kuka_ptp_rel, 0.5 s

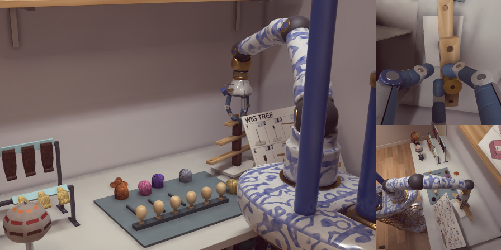R joints 39 52 31 69 -26 66 13, 595 -214 217, 0 1 -100, 94 -35 -1, 15, tips 0 -16 147, 13 7 146, -14 9 147. Torso joints 589. Base. Camera -736 963 747, 78 -55 -30, -58 -82 1

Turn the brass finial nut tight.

PTP_REL {A1 0.51, A2 -0.76, A3 0.00, A4 1.68, A5 0.10, A6 -0.87, A7 0.12}
GRIP(22.8)
SET_middle({middle_x -0.8, middle_y -1.6, middle_z -0.7})
